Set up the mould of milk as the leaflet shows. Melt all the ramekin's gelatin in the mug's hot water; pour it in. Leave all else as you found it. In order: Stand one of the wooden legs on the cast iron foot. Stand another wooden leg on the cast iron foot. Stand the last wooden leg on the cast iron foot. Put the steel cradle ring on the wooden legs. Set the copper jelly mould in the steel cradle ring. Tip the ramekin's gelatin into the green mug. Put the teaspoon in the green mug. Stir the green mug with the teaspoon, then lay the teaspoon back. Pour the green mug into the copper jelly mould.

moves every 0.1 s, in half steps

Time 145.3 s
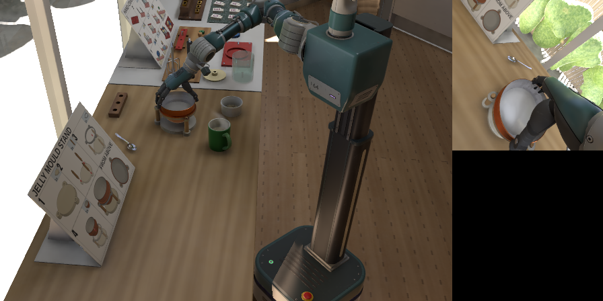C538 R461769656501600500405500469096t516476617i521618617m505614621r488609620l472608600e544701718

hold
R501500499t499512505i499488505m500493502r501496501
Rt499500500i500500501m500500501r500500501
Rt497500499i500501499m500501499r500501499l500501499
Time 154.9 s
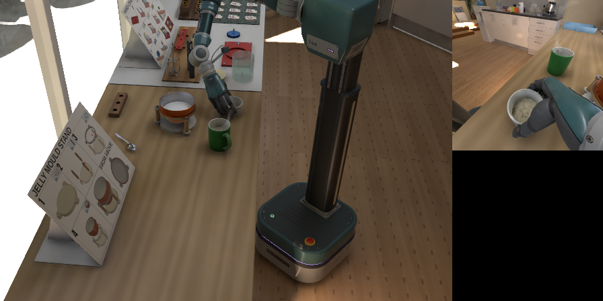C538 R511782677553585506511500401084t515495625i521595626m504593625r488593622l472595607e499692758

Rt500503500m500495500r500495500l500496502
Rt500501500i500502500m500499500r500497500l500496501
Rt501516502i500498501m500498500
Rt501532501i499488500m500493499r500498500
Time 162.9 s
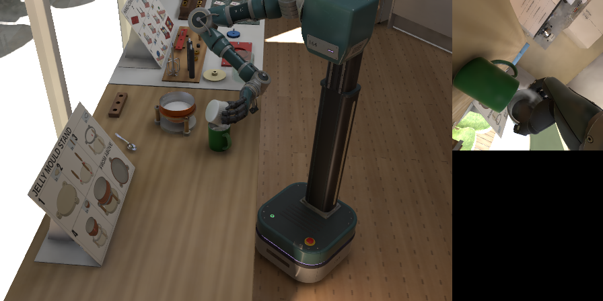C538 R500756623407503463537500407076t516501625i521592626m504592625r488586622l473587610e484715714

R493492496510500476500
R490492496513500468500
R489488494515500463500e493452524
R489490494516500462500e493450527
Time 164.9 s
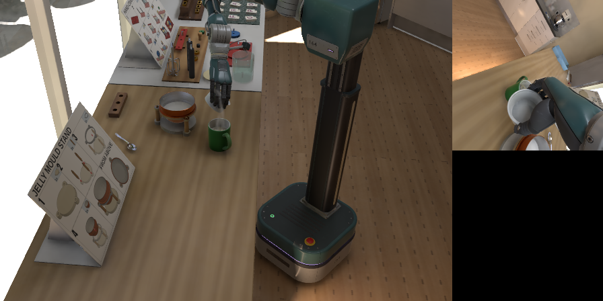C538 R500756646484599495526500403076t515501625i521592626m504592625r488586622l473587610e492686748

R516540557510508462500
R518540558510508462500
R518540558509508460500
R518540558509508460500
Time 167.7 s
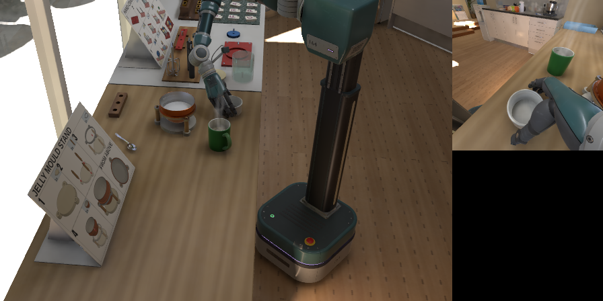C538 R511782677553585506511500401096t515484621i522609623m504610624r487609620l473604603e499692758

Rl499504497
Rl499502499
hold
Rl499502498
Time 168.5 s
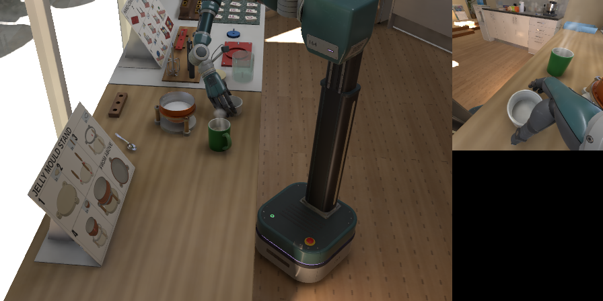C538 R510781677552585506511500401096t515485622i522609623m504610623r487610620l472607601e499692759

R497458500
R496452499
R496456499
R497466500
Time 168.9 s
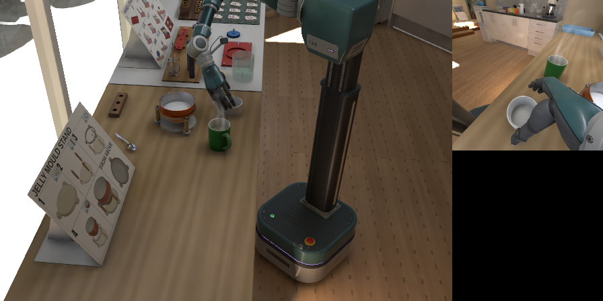C538 R509772677552585506511500401096t515485622i522609623m504610623r488610620l471608600e503691763

R500482500
hold
hold
hold
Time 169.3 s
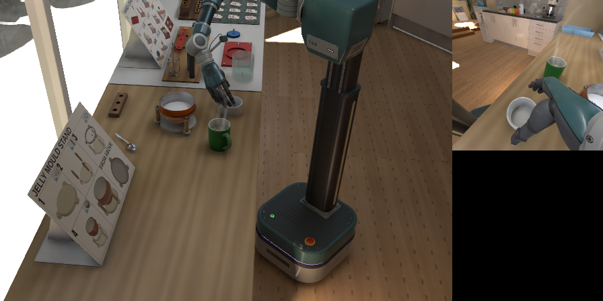C538 R509771677553585506511500401096t515485622i522609623m504610623r488610620l471608600e504691764

hold
Ri499500500m500499500
Ri498499500m500485500r500492502l500499500
Rt501502501i496498501m500453488r500467498l502478508
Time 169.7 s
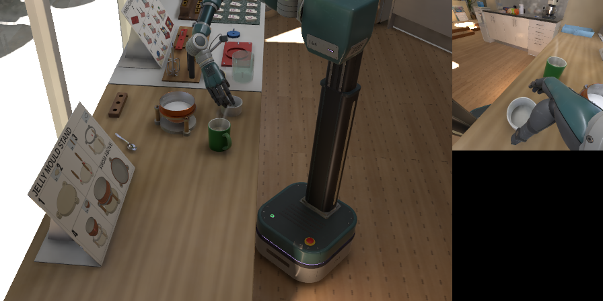C538 R509771677553585506511500401096t515485622i520608623m504599624r488604621l472606601e504691764

Ri495498501m502441465r501439476l506445499
Rt500503501i496498501m502458456r502443452l508436471
Rm502482466r504470452l505458454
Rm501495485r502493472l503487466
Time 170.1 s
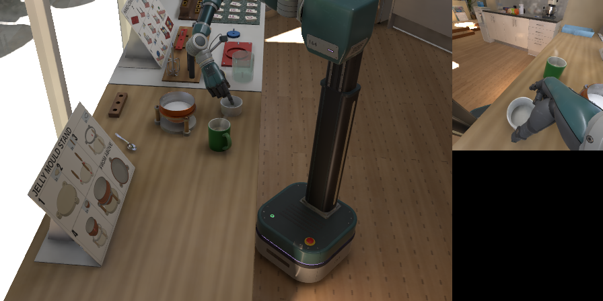C538 R509771677553585506511500401072t515488623i515605624m506545578r490540572l479538568e504691764

Rm500498494
Rr500500498l501500498
Rm500500499r500500498l501500498
hold
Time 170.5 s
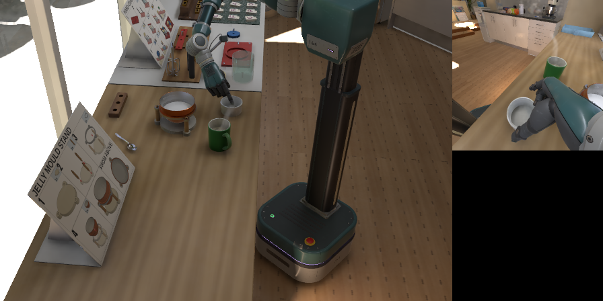C538 R509771677553585506511500401071t515488623i515605624m506544574r490540567l479538562e504691764

Rl500500498
hold
hold
Rl500501499
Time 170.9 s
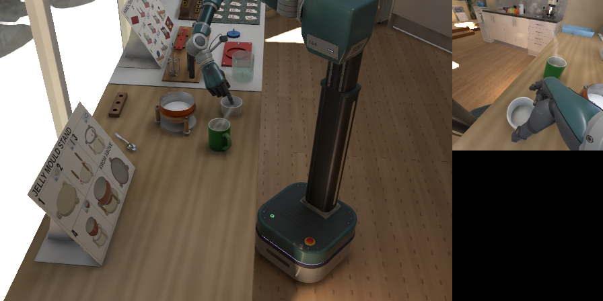C538 R509771677553585506511500401071t515488623i515605624m506544574r490540566l479538561e504691764

hold
hold
hold
hold
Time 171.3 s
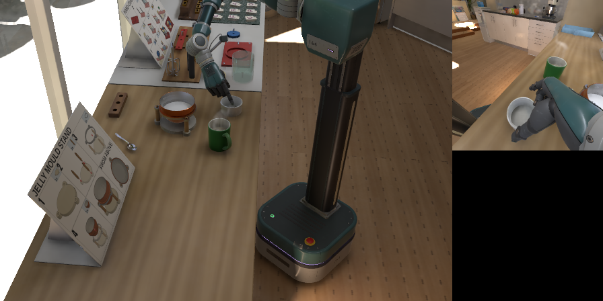C538 R509771677553585506511500401071t515488623i515605624m506544574r490540566l479539560e504691764

hold
hold
hold
hold
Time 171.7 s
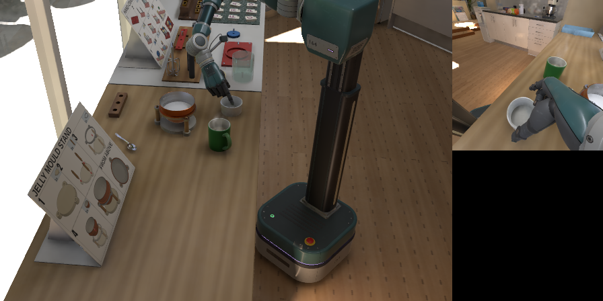C538 R509771677553585506511500401071t515488623i515605624m506544574r490540566l479539560e504691764

hold
hold
hold
hold
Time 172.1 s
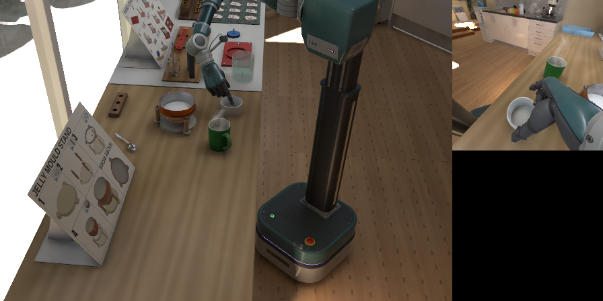C538 R509771677553585506511500401071t515488623i515605624m506544574r490540566l479539560e504691764

hold
hold
hold
R501496499t500502501i500499500
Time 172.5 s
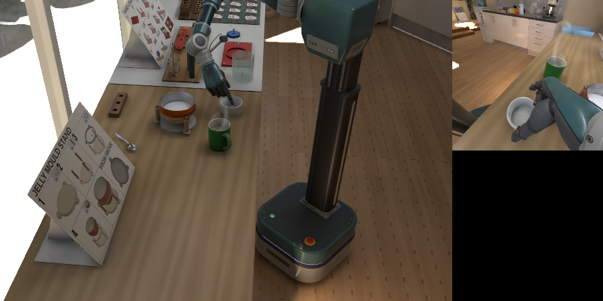C538 R509771677553585506511500401071t515488623i515604624m506544574r490540566l479539560e504691764

R493482496497504506500t500511501i500494501
R480466491494508511500t500515501i499489501
R463460485491512520500i499491500
R449462480490516527500i500494498
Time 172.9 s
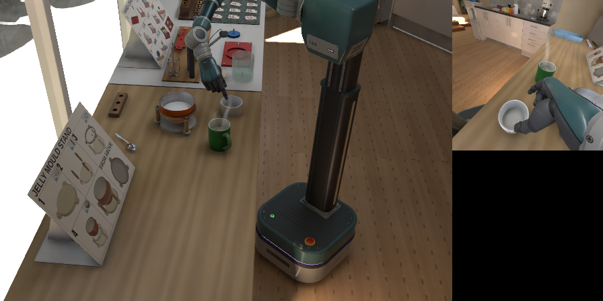C538 R503765674544590499505496400049t515503625i515591626m506544574r490540566l479539560e507691767

R438468477488520531500t500502497i500493490
R432470474487520532500t501506492i501489483
R430472471486522531500t501511484i501490484
R425472470487524530500t500510485i501490492
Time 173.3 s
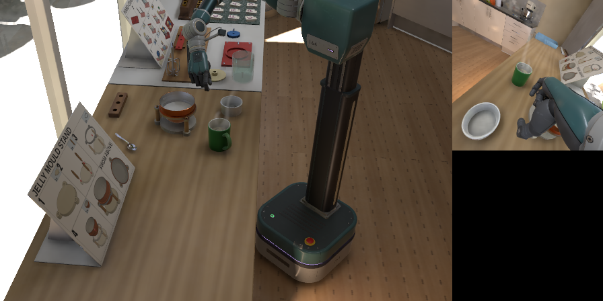C538 R487759669523596486492487401032t516513613i516578609m506544574r490540566l479539560e510691769

R417472467488526528500t500509490i501490498
R411472464490528527500t501510496i501489500
R406472461491530523500t502510499i501494500
R403474461493530518500t500503499i500498499
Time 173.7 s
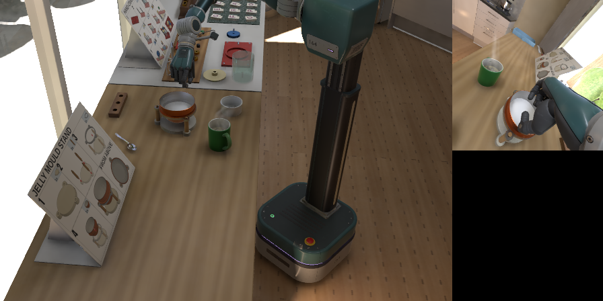C538 R467754661502597477475478406016t517525607i517567608m506544574r490540566l479539560e507690766

R400484458496530516500t500505498i501493496m500500498r500500498l500500498
R400496458497532514500t500498500i500499500m500500499r499500500l500500499
R400508458497532511500t501502500m500500501
R401518459497532508500t500503500i500497500m500500501r500500501
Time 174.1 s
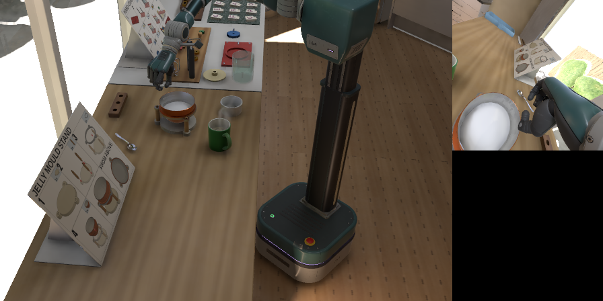C538 R445753652489596475458473413013t517526606i517565608m506543574r490540566l479539559e498690757

R403532458501530504500t501511496i502490495m500500497r500500497l500501498
R404542459506530500500t500501500i500500499m500500501r500500501l500500501
R406550461510530496500i499505502m500500501r500500501
R407554462513528493500e454512399
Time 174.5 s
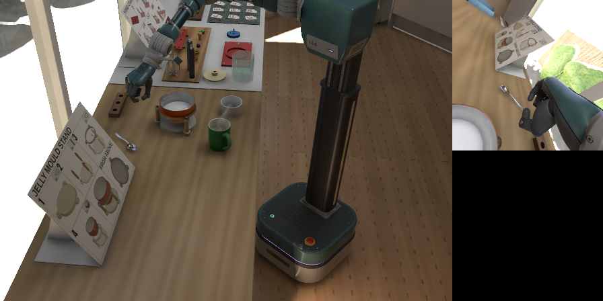C538 R425762644486597482441477423010t517529606i518564607m506543574r490540566l478539560e488692741

R410562462514528489500e456512381
R411564464517526486500e466524374
R420568469517524486500e474540368
R431568472516522485500
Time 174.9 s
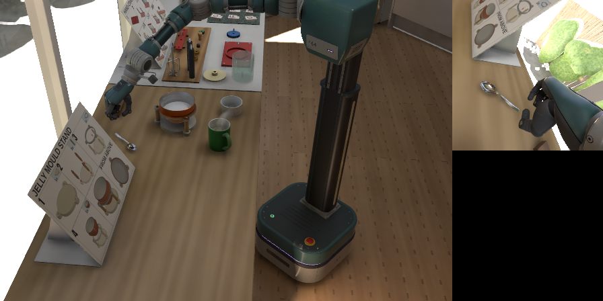C538 R407775638494600494427492433011t517528606i517565608m506543574r490540566l478539560e481696716

R451560481511516489500
R473550487507510493500
R492530497
hold
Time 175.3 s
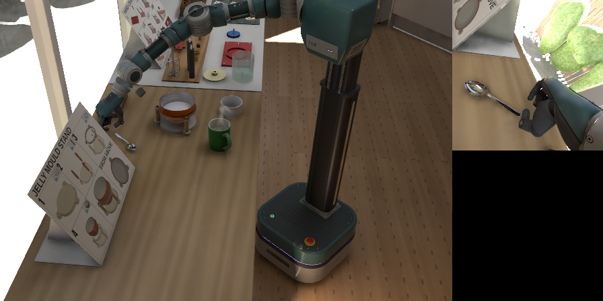C538 R402784635499600499422498437011t517528606i517565608m506543574r490540566l478539560e481705700

hold
hold
hold
hold
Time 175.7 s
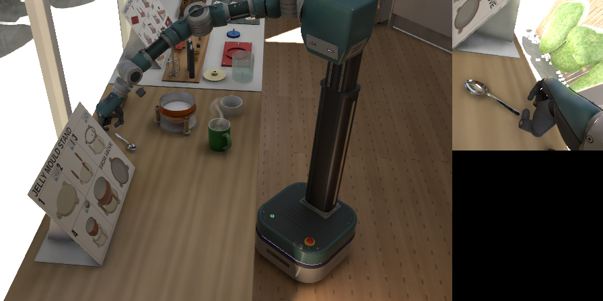C538 R402784635499600499422498437011t517528606i517565608m506543574r490540566l478539560e481705700

hold
R507496501
hold
hold
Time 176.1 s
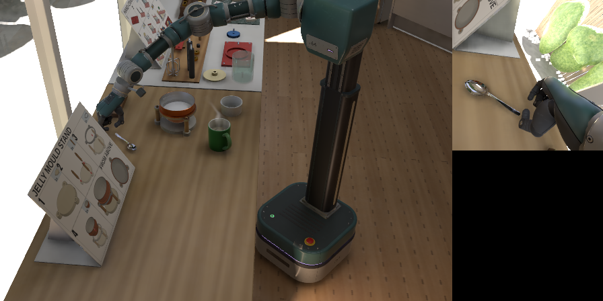C538 R402784636499600499422498437011t517528606i517565608m506543574r490540566l478539560e481705700

hold
R514508500
R523520500
R527530502
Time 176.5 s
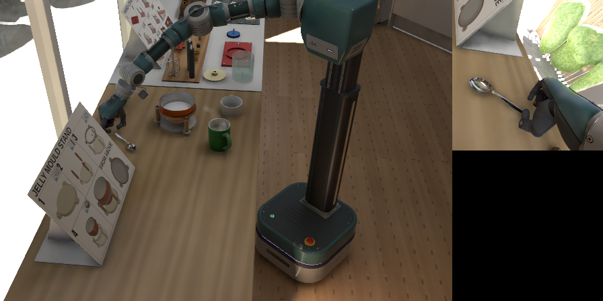C538 R404787635499600499422498437011t517528606i517565608m506543574r490540566l478539560e481706701

R523530500500498500500
R516528502
R510522502
R506512500
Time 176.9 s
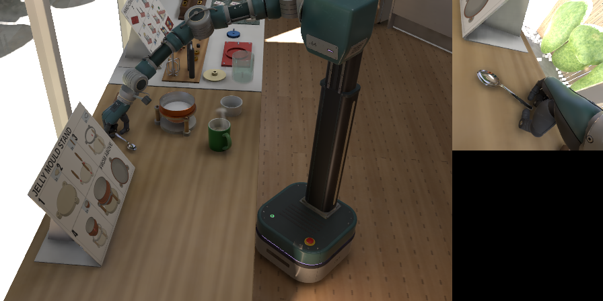C538 R406793636499600499423498437011t517528606i518565607m506543574r490540566l478539560e482709701

hold
hold
Rt500500501
Ri500501501
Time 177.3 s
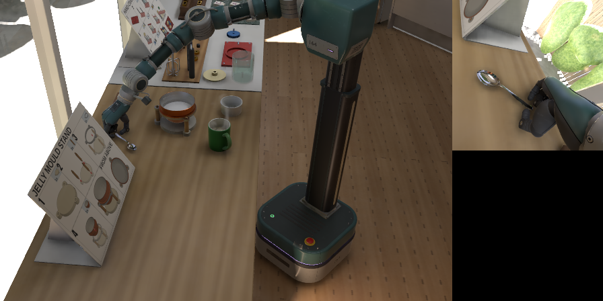C538 R406793636499600499423498436011t517528606i518565607m506543574r490540566l478539560e482709700

hold
hold
hold
hold
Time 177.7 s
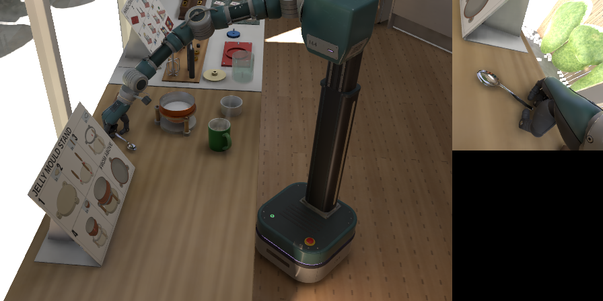C538 R406793636499600499423498436011t517528606i518565608m506543574r490540566l478539560e482709700

Rt500505500i500496500
Ri500495500
hold
Ri500495500
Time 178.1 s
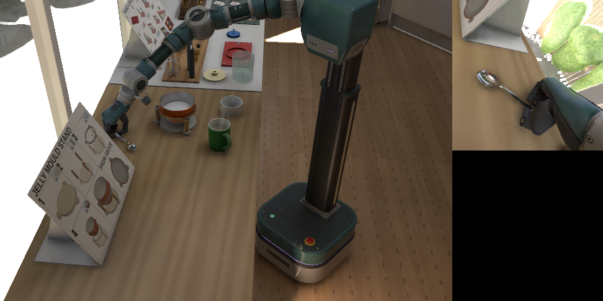C538 R406793635499600499423498436004t517533606i518561607m506543574r490540566l478539560e482709700

R507500501
Rt500502500i500496500
Rt500502500i500496500
R507502501t500503500i500496500
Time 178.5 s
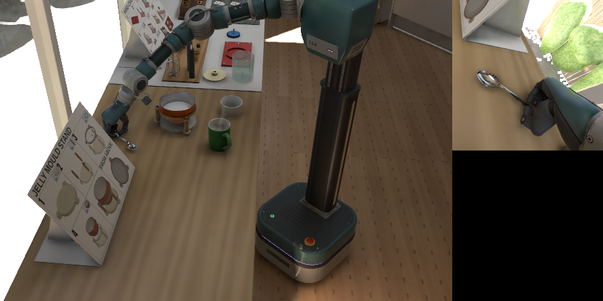C538 R406793635499600498423498436000t517535606i519556607m506543574r490540566l478539560e482709700

Ri500496501
Rt501499500i500499500
Rt501502498i501497498m500500499r500500499l501500499
Rt501506496i501495496m500500497r500500497l501500497
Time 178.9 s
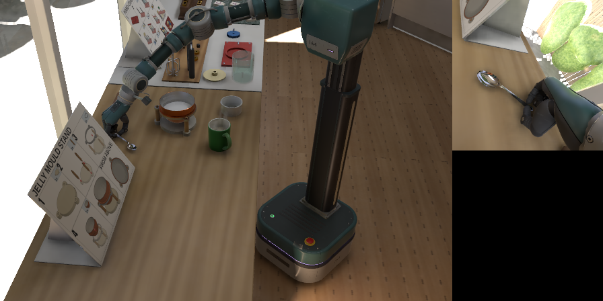C538 R406793635499600498423498437000t518535606i519555607m506543573r490540566l479539559e482709700

Rt501507496i501494496m500500497
Rt501507497i501493497m500500497r500500497l501500497
Rt500506498i501494498m500500497r500500497l501500497
Rt500504499i501496499m500500497r500500497
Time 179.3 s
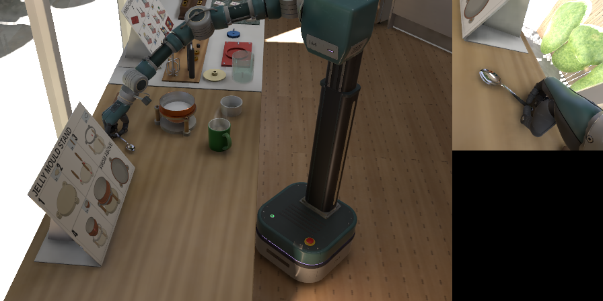C538 R406793635499600498423498436000t518536606i519555607m506543569r490540561l479539555e482709700

Rt500503499i501497499m500500497l500501498
R506496500
R506494500r500502499l500501500
R506488500m500500501r500502500
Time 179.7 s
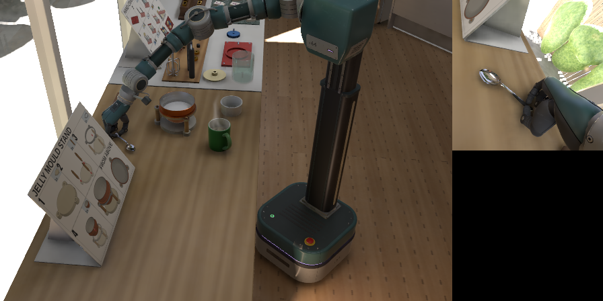C538 R406792635499600499423498436000t518536606i519555608m506543567r490541560l479540554e482709700

R506482503
R506476503t500504498i500496498
R504474501
R506474500
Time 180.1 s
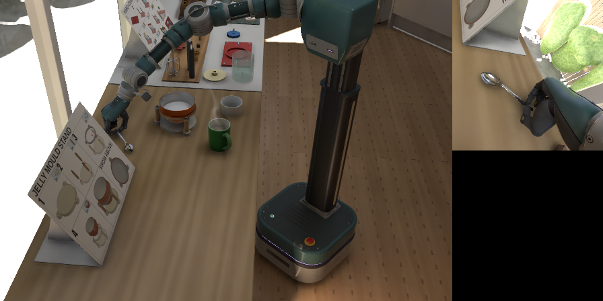C538 R406788636499600499423498436000t518536606i519555608m506543568r490542560l479540554e481706702

R506476500t500505498i501495498m500501499r500500499
R504480499
hold
R506496500i501494496m500500499l500500499
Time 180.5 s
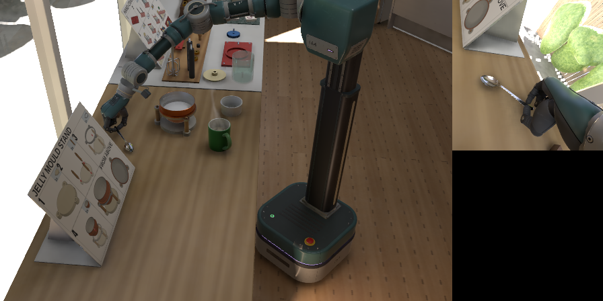C538 R406786635499600499423498436000t518536606i519555609m506544567r490541559l479540554e481704703

hold
Rt500506497i501493495m500500498r499501498l500501498
R506494500503500503500
R506488497507498507500t500507496i502492494m500500498r500501498
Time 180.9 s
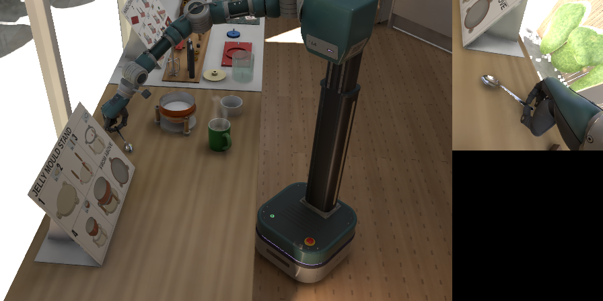C538 R406785635498600500423498436000t518536606i519555608m507544565r490542558l478541552e481704703

R507482493513496510500
R509476489517494514500
R509474486521494519500i501492495m500501499r500501499l500500499
R509472483522492520500e497470475
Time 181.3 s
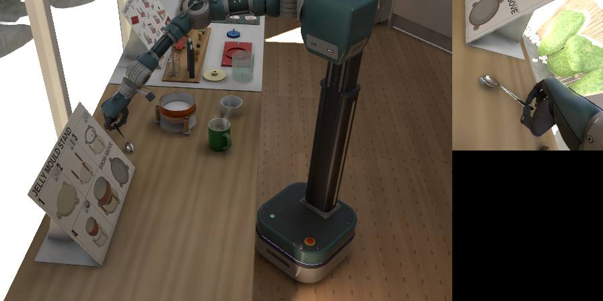C538 R406781634487598512426498433000t518536606i519555608m507545564r490543557l478542551e480699702

R510472482522490520500
R509472480521490521500
R510474482521488521500
R509474480520488520500
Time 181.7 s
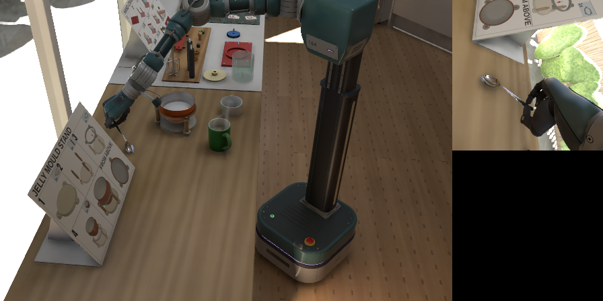C538 R407775630471592525432498427000t518536606i519555608m507545563r490543556l478541551e480694698

R512476480520486520500
R513478479518486521500
R514478480517484523500
R513478479515484521500
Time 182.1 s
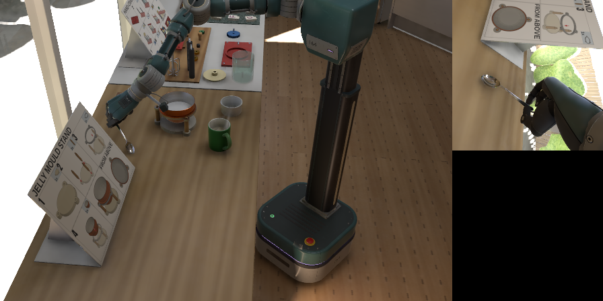C538 R408771626455583532440498420000t518536606i519555608m507545563r490543556l478541551e480692695

R514480480515484521500
R517482480515484521500e500492480
R520484480514484523500e502496487
R520482480514484523500e501506496
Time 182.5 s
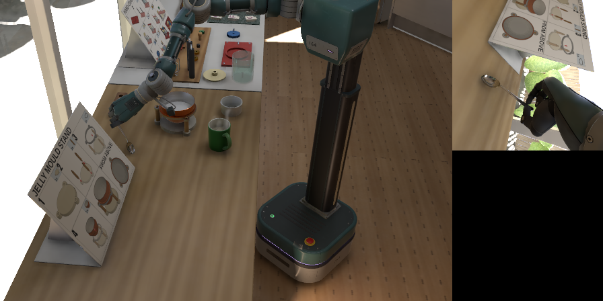C538 R410767622439571534450498414000t518536606i519555608m507545563r490543556l478541551e480690693

R523480480514484523500e501512504
R528470483514486526500
R536462482512488527500
R538452482512488527500
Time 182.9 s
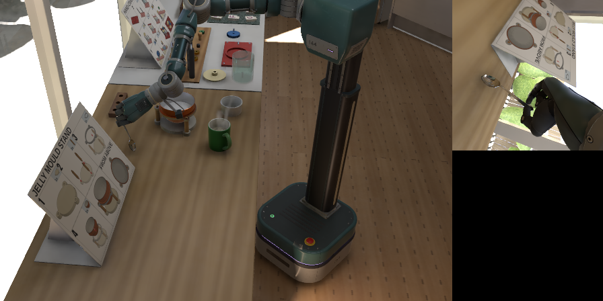C538 R415760618424556534458498409000t518536606i519555608m507545563r490543556l478541551e480690694

R543454483508484520500
R548456486504476510500
R554462489501470501500e498470538
R557466486500466500500
